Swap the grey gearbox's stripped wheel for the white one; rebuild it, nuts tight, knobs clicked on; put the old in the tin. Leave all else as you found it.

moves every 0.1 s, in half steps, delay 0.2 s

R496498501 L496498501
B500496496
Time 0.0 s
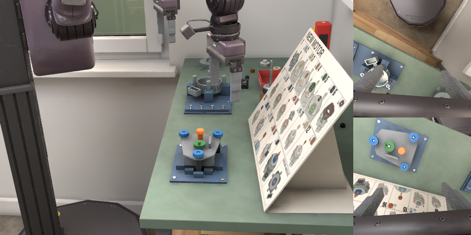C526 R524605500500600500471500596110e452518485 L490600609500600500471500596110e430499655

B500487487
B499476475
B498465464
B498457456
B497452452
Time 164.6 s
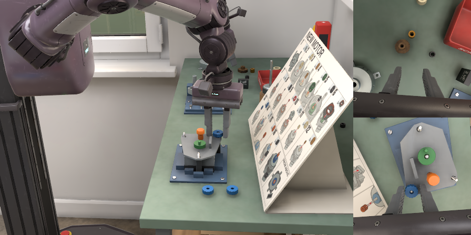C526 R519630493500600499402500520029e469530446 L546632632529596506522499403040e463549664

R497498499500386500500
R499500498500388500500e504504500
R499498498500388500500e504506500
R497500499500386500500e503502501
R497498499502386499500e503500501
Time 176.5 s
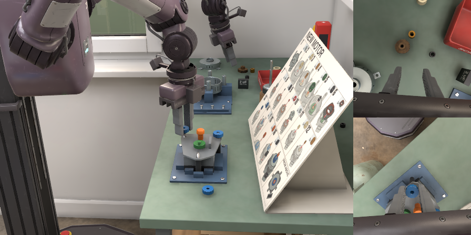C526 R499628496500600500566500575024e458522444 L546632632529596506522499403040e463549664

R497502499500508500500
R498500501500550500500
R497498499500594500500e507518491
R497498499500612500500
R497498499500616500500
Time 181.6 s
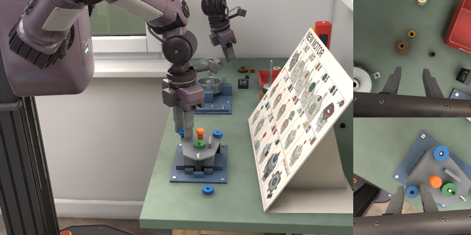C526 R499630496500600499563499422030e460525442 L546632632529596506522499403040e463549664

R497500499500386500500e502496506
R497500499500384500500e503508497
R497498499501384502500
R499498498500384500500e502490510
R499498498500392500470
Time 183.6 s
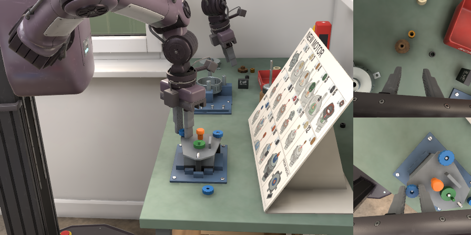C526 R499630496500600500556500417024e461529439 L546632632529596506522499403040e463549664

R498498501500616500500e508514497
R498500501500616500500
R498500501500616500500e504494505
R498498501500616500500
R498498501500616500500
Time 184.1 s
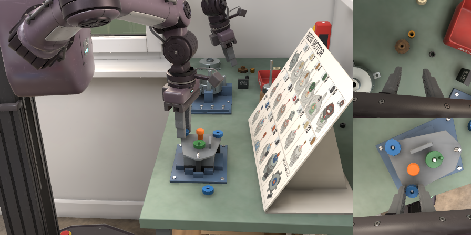C526 R499630496500600500450500413024e462533437 L546632632529595506522499403040e463549664

R498498501500616500500
R498498501500616500500e504496505
R498498501500616500500
R498498501500614500500
R497498499500616500500
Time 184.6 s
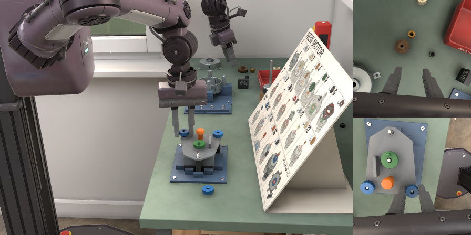C526 R499630496500600500400500507024e462532438 L546632632529596506522500403040e463549664

R498500501500616500500e502494506
R498500501500616500500
R498498501500608500510
R497498499500566500506
R497498499500522500500
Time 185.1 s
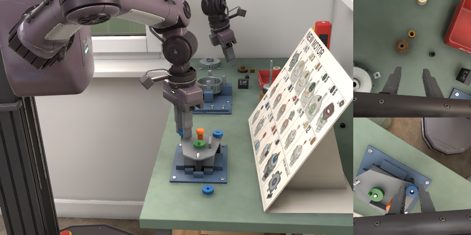C526 R499630496500600500462500592024e462532438 L545632632529596506522499403040e463549664

hold
hold
hold
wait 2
R498500501500450500500
R498500501500400500500
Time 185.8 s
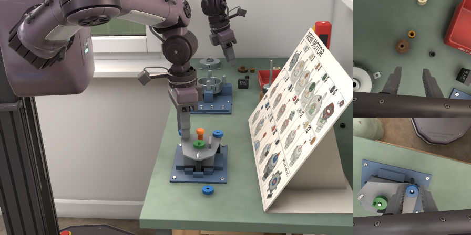C526 R499630496500600500480500598030e462533438 L546632632529596506522499403040e463549664

R497498499500386500500e502494506
R497498499500386500500
R497500499500384500500
R497500499500384500500
R497498499500384500500
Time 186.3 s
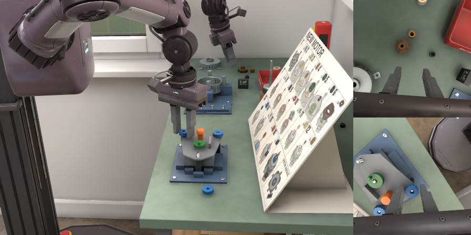C526 R499630496500600499415500552030e461531439 L546632632529596506522499403040e463549664

R500498500500384500500e501488508
R500498500500384500500
R497500499500384500500
R497500499500384500500e501490508
R497498499500386500500e503508497
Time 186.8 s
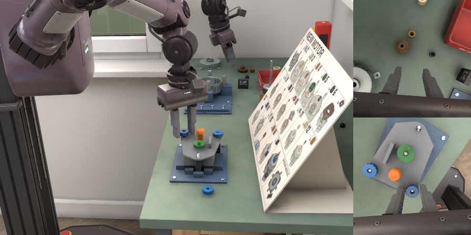C526 R499630496500600500416500446030e461526441 L546632632529596506522499403040e463549664

R497498499500386500500
R497500499500384500500
R498500501500384500500e504502500
R498498501500384500500e506512493
R499498498500384500500
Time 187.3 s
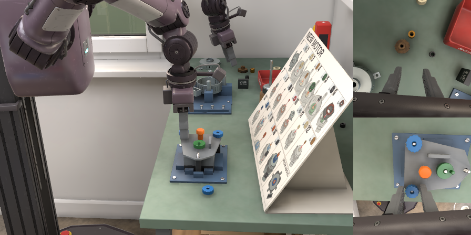C526 R499630496500600499511499401030e460524443 L546632632529596506522499403040e463549664

R497500499500384500500e503500501
R497500499500384500500e505508496
R497498499501386502500
R498498501500386500500e503498503
R498498501500384500500e505510496
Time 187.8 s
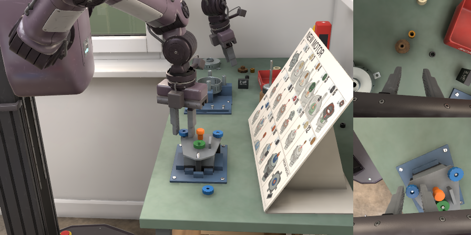C526 R499630496500600499594500467030e460526442 L546632632529596506522499403040e463549664

R497500499500384500500
R499500498500392500470
R497498499500434500500
R498498501500478500500
hold
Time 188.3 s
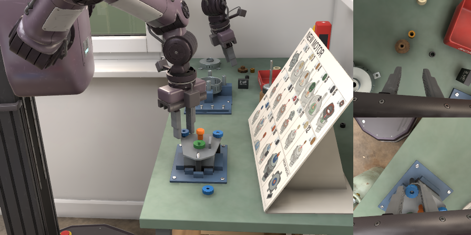C526 R499630496500600500573500569030e460524443 L546632632529596506522499403040e463549664

hold
hold
R499500498500510500500
R499500498500550500500e508514493
R497500499500594500500
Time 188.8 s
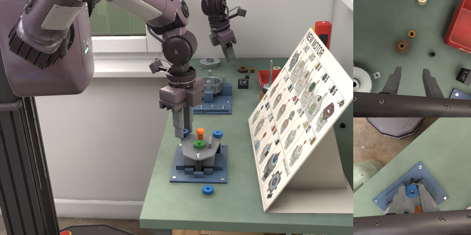C526 R499630496500600500567500575023e460524443 L546632632529595506522499403040e463549664

R497500499500612500500
R497500499500614500500e508518493
R497500499500616500500
R497500499500616500500
R497500499500616500500e507516495
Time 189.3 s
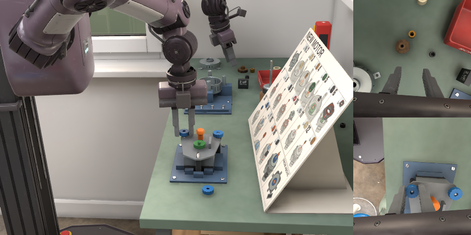C526 R499630496500600500600500492023e461528440 L546633632529596506522499403040e463549664

R497500499500616500500
R497500499500616500500
R497500499500616500500e509516495
R498500501500616500500
R498500501500614500500
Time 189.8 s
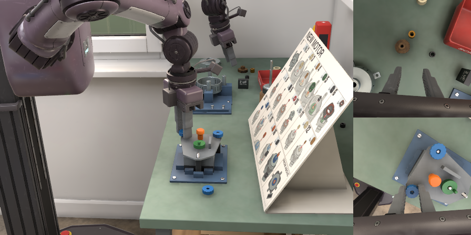C526 R499630496500600500536500407023e461531439 L546632632529596506522499403040e463549664

R498500501500614500500e502494506
R498500501500616500500
R498500501500616500500
R498500501500616500500
R498500501500616500500e504494505
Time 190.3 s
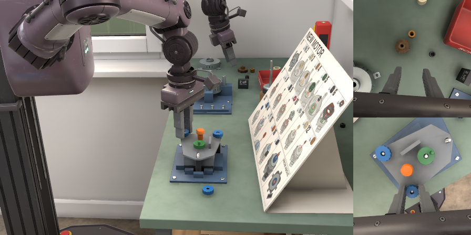C526 R499630496500600500432500426023e462532438 L545632632529596506522499403040e463549664

R498500501500616500500
R498500501500616500500
R498500501500616500500
R498500501500616500500e502496506
R498500501500616500500
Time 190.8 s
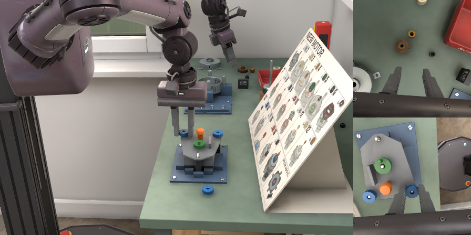C526 R499630496500600500404500529023e462533438 L546632632529596506522499403040e463549664

R498500501500616500500
R500500500500608500510
R500500500500566500506
hold
hold
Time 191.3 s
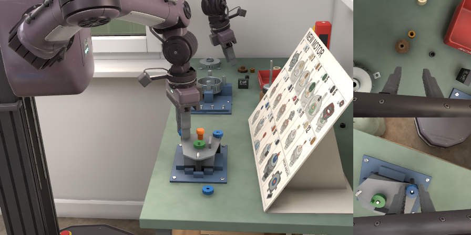C526 R499630496500600500476500597023e462533438 L545632632529595506522499403040e463549664

R498500501500500500500
hold
hold
hold
R499498498500450500500
R499498498500400500500e502494506
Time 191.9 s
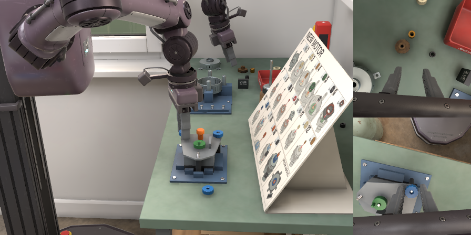C526 R499630496500600500480500598029e462533438 L546632632529596506522499403040e463549664

R497500499500386500500
R497500499500386500500
R497498499500384500500
R498498501500384500500e503490508
R498498501500384500500
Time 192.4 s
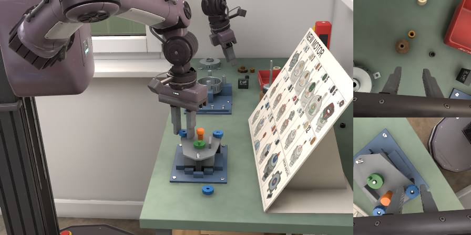C526 R499630496500600500415500552029e461531439 L546632632529596506522499403040e463549664

R497500499500384500500
R497500499500384500500
R497498499502386499500e499488509
R497498499502386499500
R500498500500384500500e502490510
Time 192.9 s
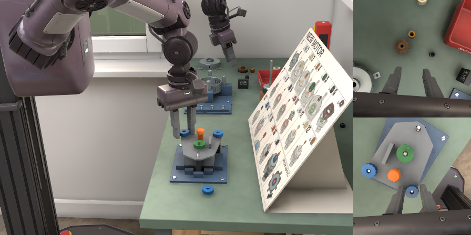C526 R499630496500600499416499446029e461527441 L546632632529596506522499403040e463549664

R497500499500384500500e506506500
R497500499500384500500
R497500499500384500500e502494506
R497498499500384500500e503508497
R498498501502386499500e503508497
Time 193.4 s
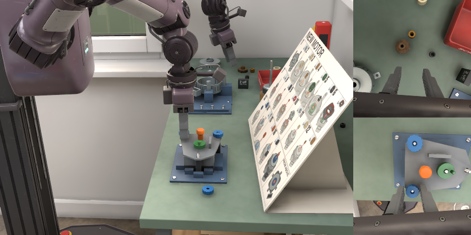C526 R499630496500600500511500401029e461525442 L546632632529596506522499403040e463549664

R499500498500384500500
R499498498500384500500e504502500
R498498501500384500500e504510494
R497500499500384500500
R497500499500384500500e502494506
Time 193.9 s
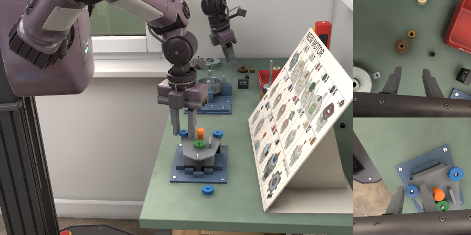C526 R499630496500600500594500467029e460525442 L546632632529596506522499403040e463549664

R497498499500386500500e505508496
R497498499500392500471
R497500499500434500500
R498500501500478500500
hold
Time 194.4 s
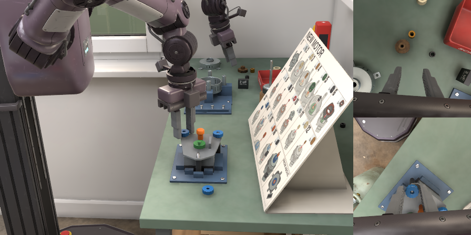C526 R499630496500600500573500568029e460525442 L546632632529596506522499403040e463549664

hold
hold
R497498499500508500500
R497498499500550500500e504512494
R499498498500594500500
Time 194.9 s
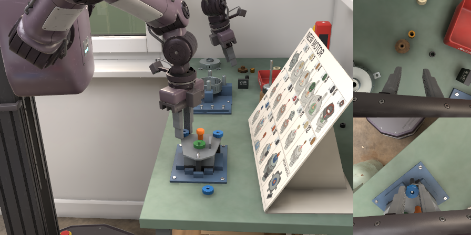C526 R499630496500600500566500575024e460525442 L546632632529596506522499403040e463549664

R499498498500612500500
R498498501500616500500e508516493
R497500499500616500500
R497500499499616498500
R497498499499616498500e506516493
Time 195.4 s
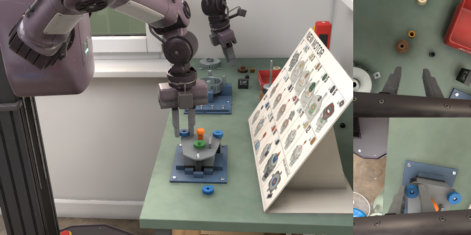C526 R499630496499600499600501503024e461528440 L546632632529596506522499403040e463549664

R498498501502616499500
R500498500502616499500
R498498501500616500500e508514497
R497498499500616500500
R497498499500614500500e502494506
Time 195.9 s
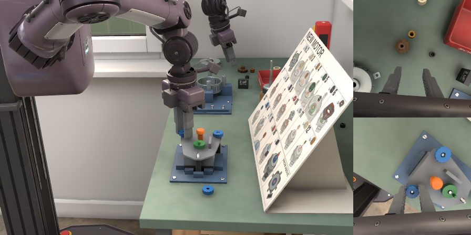C526 R500630496500600500546500411024e462532438 L546632632529596506522499403040e463549664

R497498499500614500500
R498498501499616498500
R498498501500616500500
R498498501500616500500e504496505
R498498501500616500500
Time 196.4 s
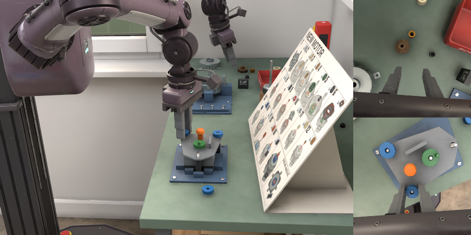C526 R499630496500600500441500419024e462533438 L546632632529596506522499403040e463549664

R498498501500616500500
R498498501500616500500
R498498501500616500500e502494506
R498498501500616500500
R498498501500616500500
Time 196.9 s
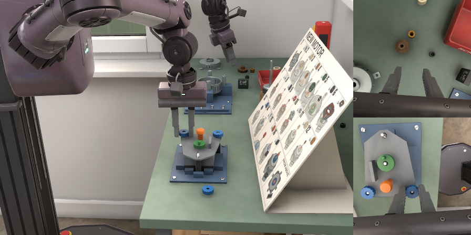C526 R499630496500600500402500518024e462533438 L546632632529596506522499403040e463549664

R498498501500616500500
R498498501499606498510
R498500501499566498506
R498498501502522499500
R498498501502504499500
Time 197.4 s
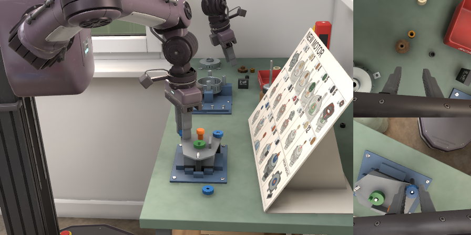C526 R499630496500600499470501595024e462534438 L546632632529596506522499403040e463549664

hold
hold
hold
hold
hold
